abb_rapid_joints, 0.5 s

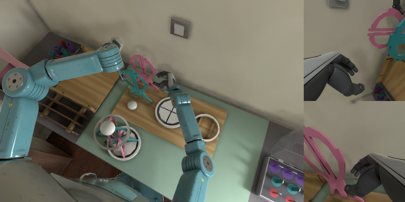R joints 59 13 -50 58 62 -28 50, 685 -4 146, 12 84 -53, 99 -15 0, 36, tips 15 21 124, 21 72 126, 4 73 125. L joints 111 18 -91 81 45 -101 30, 617 186 382, 10 72 -68, -99 14 0, 36, tips 15 -21 124, 21 -72 126, 4 -73 125. Torso joints 323. Base. Camera 225 -183 936, 38 19 -91, 32 -95 -7
T_ROB_R: MoveAbsJ [58.6,13.1,-50.3,58.2,61.6,-27.7,50.2], vmax, fine, tool0;
T_ROB_R: g_MoveTo 36.1;
T_ROB_R: Set_thumb [14.9,21.4,124.2];
T_ROB_R: Set_index [21.0,72.3,125.7];
T_ROB_R: Set_middle [4.2,72.7,125.5];
T_ROB_L: MoveAbsJ [110.7,17.7,-90.8,81.0,45.2,-101.4,30.0], vmax, fine, tool0;
T_ROB_L: g_MoveTo 35.9;
T_ROB_L: Set_thumb [15.1,-21.5,124.2];
T_ROB_L: Set_index [21.0,-72.3,125.7];
T_ROB_L: Set_middle [4.2,-72.5,125.4];
Set_torso [323.1];
Set_base [0.0,0.0,0.0];

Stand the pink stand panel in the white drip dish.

T_ROB_R: MoveAbsJ [59.9,8.1,-53.0,50.5,63.6,-23.4,47.7], vmax, fine, tool0;
T_ROB_R: g_MoveTo 18.9;
T_ROB_R: Set_thumb [15.1,29.0,124.2];
T_ROB_R: Set_index [21.0,60.2,125.8];
T_ROB_R: Set_middle [4.2,63.5,125.5];
T_ROB_L: g_MoveTo 35.8;
T_ROB_L: Set_thumb [14.9,-21.6,124.3];
T_ROB_L: Set_index [21.0,-72.5,125.8];
T_ROB_L: Set_middle [4.2,-72.7,125.5];
Set_base [-0.1,0.1,0.0];
